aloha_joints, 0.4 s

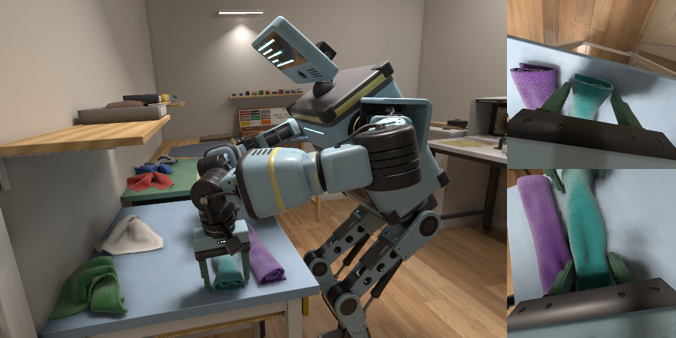R joints 104 -12 -75 57 -102 69 -26, 526 219 778, -4 50 -87, 100 0 -4, 60. L joints 128 60 -106 90 99 -78 -62, 535 386 779, -6 -11 -99, 100 0 -6, 75. Torso joints 308. Base. Camera 566 949 1162, -17 -95 -25, -98 19 -5
[2.228, 1.055, -1.844, 1.568, 1.732, -1.363, -1.091, 0.68, 1.817, -0.214, -1.305, 1.002, -1.774, 1.207, -0.446, 0.55, 0.308, 0.000, 0.000, 0.000]

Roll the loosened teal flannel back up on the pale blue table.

[2.221, 1.043, -1.838, 1.541, 1.741, -1.363, -1.108, 0.45, 1.824, -0.229, -1.301, 0.958, -1.767, 1.210, -0.475, 0.43, 0.308, 0.000, 0.000, 0.000]
